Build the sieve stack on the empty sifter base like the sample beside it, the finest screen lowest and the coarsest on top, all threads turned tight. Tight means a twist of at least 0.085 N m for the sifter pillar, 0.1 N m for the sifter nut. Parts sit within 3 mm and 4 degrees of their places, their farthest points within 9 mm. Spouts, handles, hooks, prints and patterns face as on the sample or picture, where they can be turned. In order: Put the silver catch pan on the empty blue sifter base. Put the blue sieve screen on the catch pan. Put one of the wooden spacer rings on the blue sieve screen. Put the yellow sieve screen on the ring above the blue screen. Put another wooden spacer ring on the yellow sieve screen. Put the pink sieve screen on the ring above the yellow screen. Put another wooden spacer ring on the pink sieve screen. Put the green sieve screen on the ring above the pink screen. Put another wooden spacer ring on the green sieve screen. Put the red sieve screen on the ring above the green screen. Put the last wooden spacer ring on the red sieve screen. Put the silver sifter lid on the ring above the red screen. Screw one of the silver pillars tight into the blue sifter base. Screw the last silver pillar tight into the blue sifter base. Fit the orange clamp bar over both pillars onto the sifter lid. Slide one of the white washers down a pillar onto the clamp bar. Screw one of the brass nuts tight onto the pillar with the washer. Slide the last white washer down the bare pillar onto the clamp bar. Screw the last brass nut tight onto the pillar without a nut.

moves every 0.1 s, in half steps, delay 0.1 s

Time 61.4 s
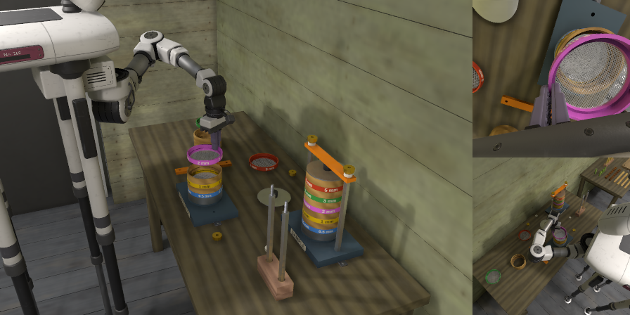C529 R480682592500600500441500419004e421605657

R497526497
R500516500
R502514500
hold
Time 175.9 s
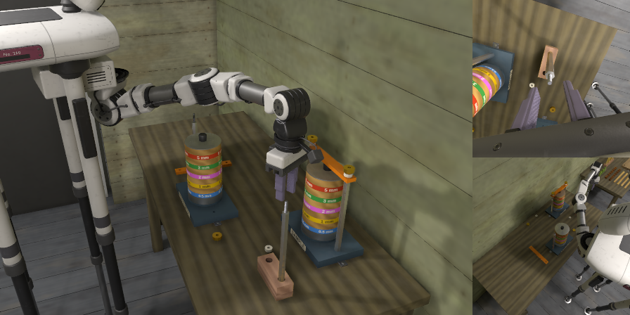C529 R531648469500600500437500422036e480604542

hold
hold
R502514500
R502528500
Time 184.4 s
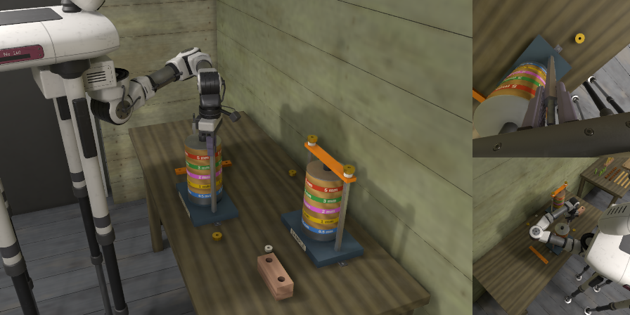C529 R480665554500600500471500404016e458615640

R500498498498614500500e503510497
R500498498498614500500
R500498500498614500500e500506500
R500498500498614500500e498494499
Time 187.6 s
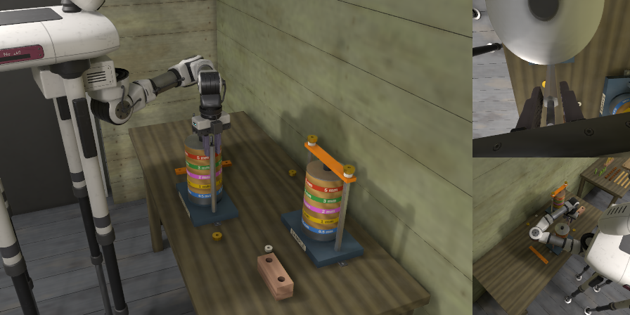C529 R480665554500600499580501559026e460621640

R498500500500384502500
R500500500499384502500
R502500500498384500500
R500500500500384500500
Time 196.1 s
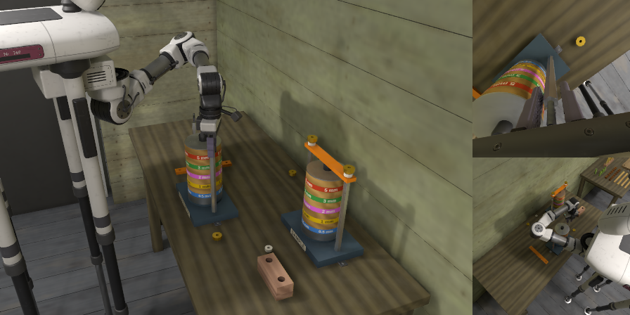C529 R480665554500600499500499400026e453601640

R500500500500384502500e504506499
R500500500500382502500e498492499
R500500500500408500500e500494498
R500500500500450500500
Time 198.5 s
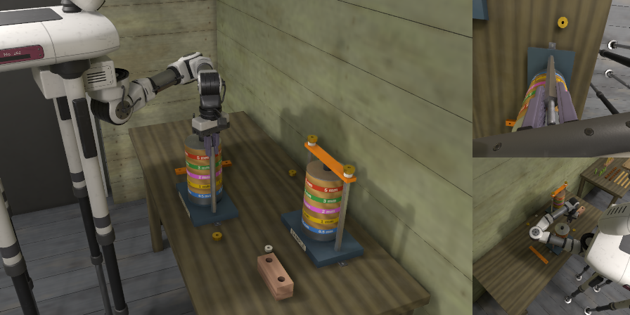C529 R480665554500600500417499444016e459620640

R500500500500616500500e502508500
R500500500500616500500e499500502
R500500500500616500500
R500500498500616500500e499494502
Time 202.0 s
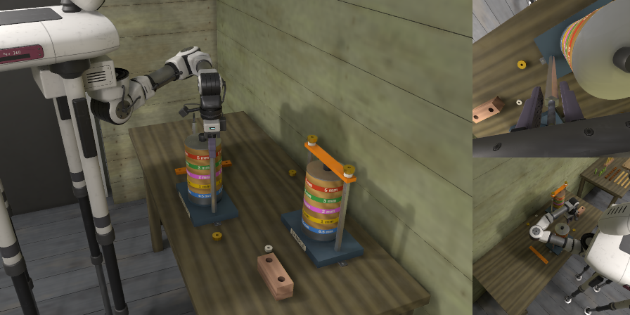C529 R480666554499600499479501598026e457614641

R500500500500384500500
R500500500500384502500
R500500500500384502500
R500500500500384500500e494486499
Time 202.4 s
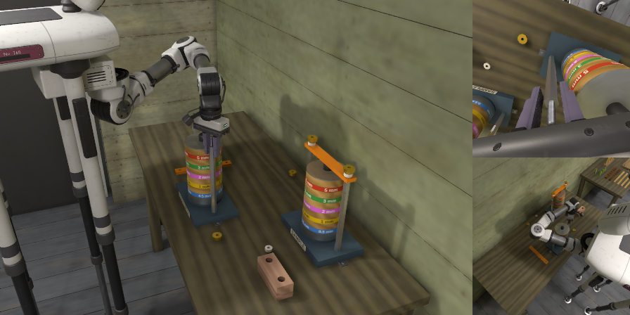C529 R480666554499600500415500552026e454604640

R500498500500384500500e495494503
R500500500498384500500e500508502
R500500500500382500500e498496500
R498500499500384500500e502508501
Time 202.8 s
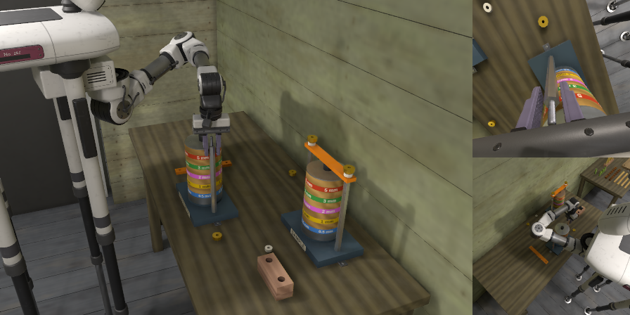C529 R480665554499600499403499475026e453602640

R500500500500384500500e500500500
R500500500500384500500e500500500
R500500500500384500500e500500500
R500500498500384500500e502504500
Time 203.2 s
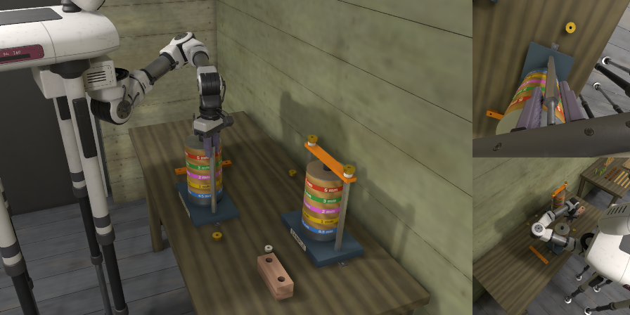C529 R480665554500600499451499413026e453602640

R500500500500384500500e502504500
R500500500500384502500e498492499
R500500500500384502500e500500502
R500500500500382500500e498492499
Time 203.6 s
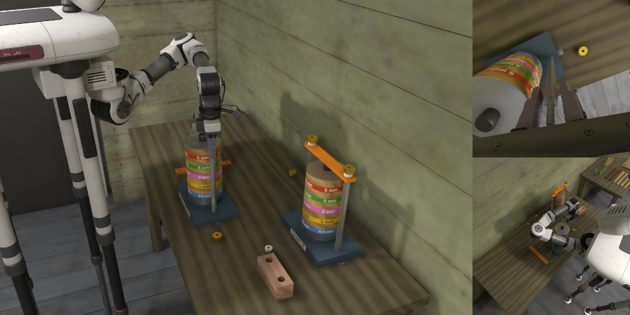C529 R480666554500600499529500404026e453602640

R500500500500408500500
R500500500500450500500
hold
hold
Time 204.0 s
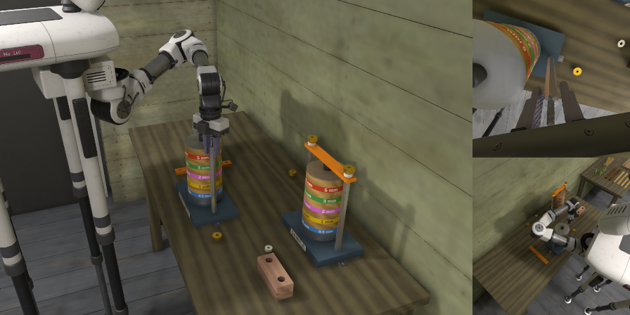C529 R480665554500600499579500439026e452600639

R500500500500502500474
hold
R500500500
hold
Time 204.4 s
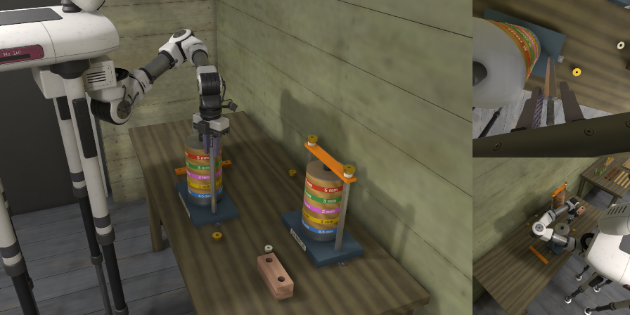C529 R480665554500600499579500439026e452599639

hold
hold
hold
hold
R500500500500524500500
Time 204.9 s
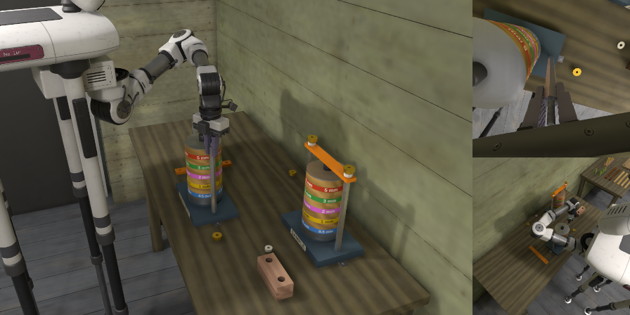C529 R480665554500600499579500439016e452600639

R500500500500566500500
R500500500500600500500
R500500500500614500500
R502500500500616498500e516552507
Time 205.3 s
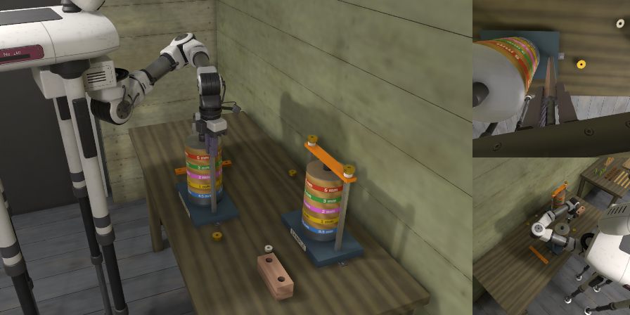C529 R480665554499600500551500414016e454604640

R502500500498616499500
R502500500498616500500
R502500500498616500500
R502500500498616500500
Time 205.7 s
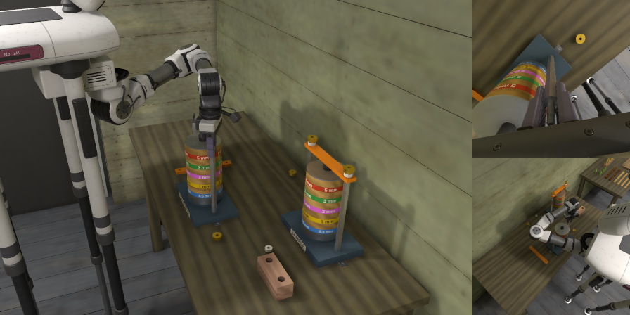C529 R480666554499600500473500404016e457613640

R502500500498616500500
R501500498498616499500e507526496
R501500498498616499500e500506500
R500500498498618500500
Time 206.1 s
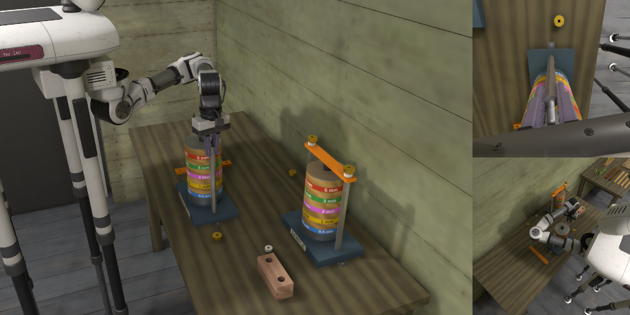C529 R480666554499600500412499453016e459620640

R500500498500618500500e499496502
R500500498500616500500e500496500
R500500498500616500500
R500500498500616498500e499500502
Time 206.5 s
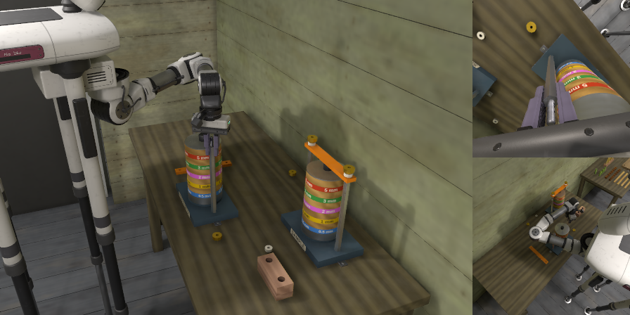C529 R480666554499600500405500531016e459620640

R500500498500616498500e498494500
R500500498500616498500
R500500498500618500500e500496500
R500500498500618500500e499494502
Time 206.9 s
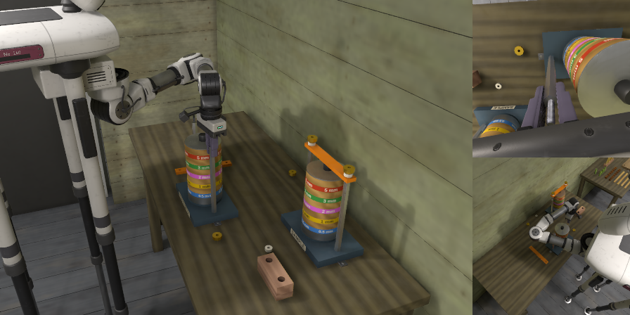C529 R480666554500600500456500590016e459621640

R498500500498616499500
R500500500500616498500e497498503
R500500498500616500500
R500500500500616500500e502512501
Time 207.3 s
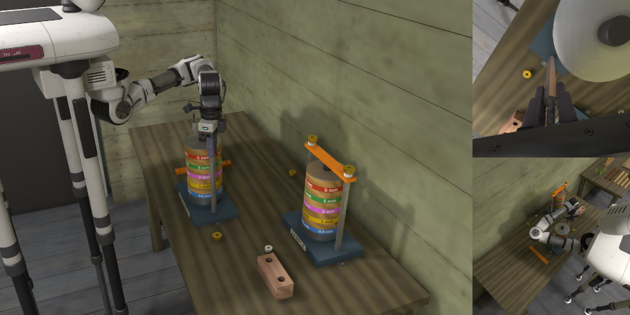C529 R480666554500600500535501594016e459621640

R500500500500618500500
R500500500500592500500
R498500500500550500500
hold
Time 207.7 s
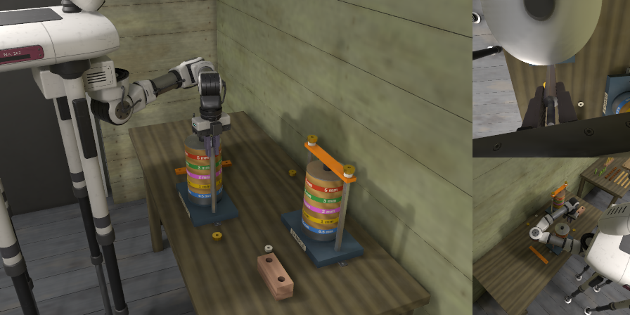C529 R480666553499600500590501544016e461624640

hold
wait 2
R500500500498500500510
hold
hold
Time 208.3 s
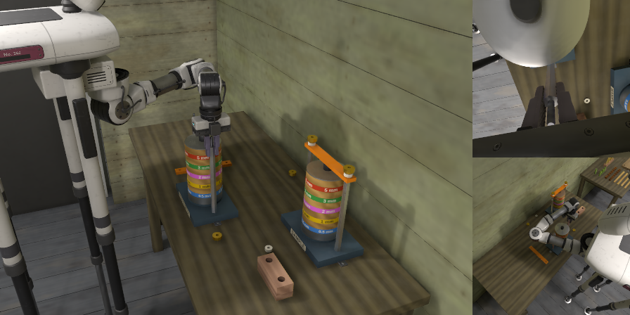C529 R480666553500600500593501538016e461625640

hold
R500500500500492500500
R500500500500454500500
R500500500500414500500
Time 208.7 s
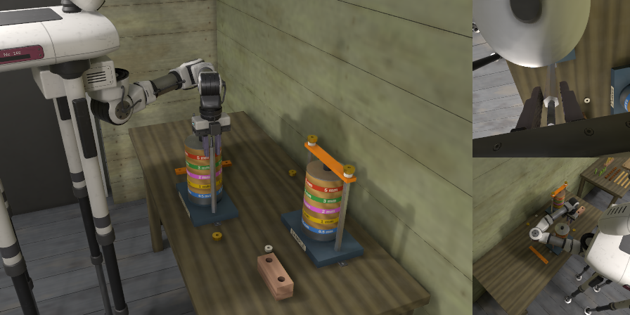C529 R480666553499600499592501539026e460625640

R500500500500390500500
R500500500500384500500
R500500500500384502500
R500500500499384502500
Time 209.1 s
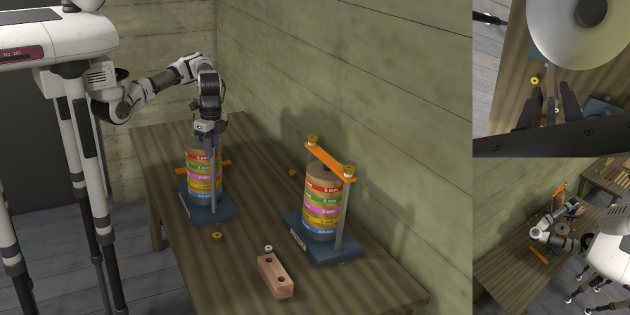C529 R480666554500600500547500588026e459619640

R500500500500384500500
R500500500500384500500
R500500500500384500500
R500500500498384500500
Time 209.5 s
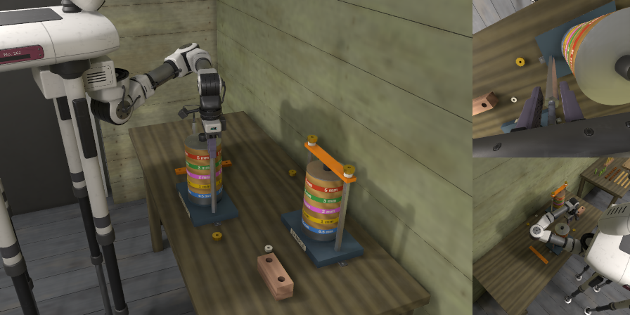C529 R480666554500600500469500595026e456610640

R500500500500384500500
R500500500500384502500e488462494
R500498500500384500500e496488499
R500498500498384500500e497500503
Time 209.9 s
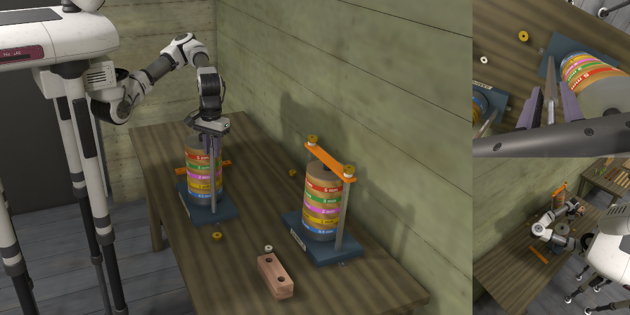C529 R480666554500600500410500544026e453602639

R500500500500384500500e503510503
R500500500500382500500
R500500498500384500500e502504500
R500500500500384500500e500500500
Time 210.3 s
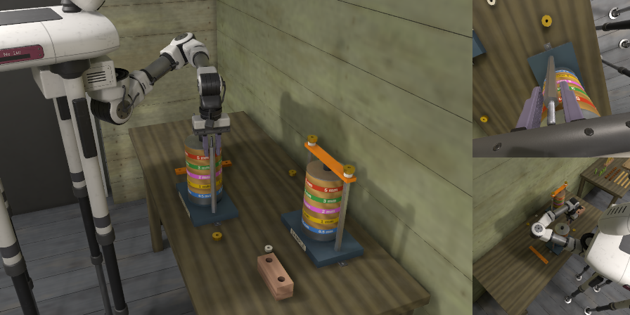C529 R480666554500600499406500465026e453602639

R500500500498384500500e505516503
R500500500500384500500e500498500
R500500500500384502500e500502502
R500500500500384502500e500496498
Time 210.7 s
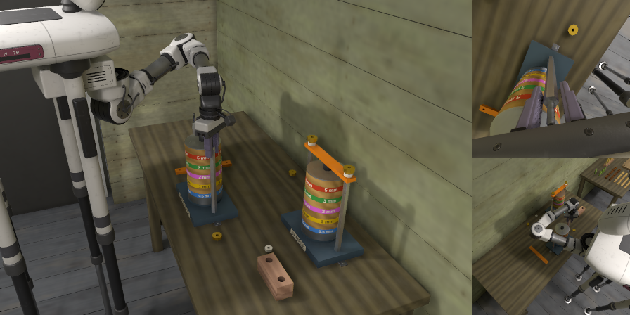C529 R480666554500600499460499408026e453603640

R500500500500382500500e496492501
R500500500500384500500e500500500
R500500500500384500500e500500500
R500500500500392500500e504512501
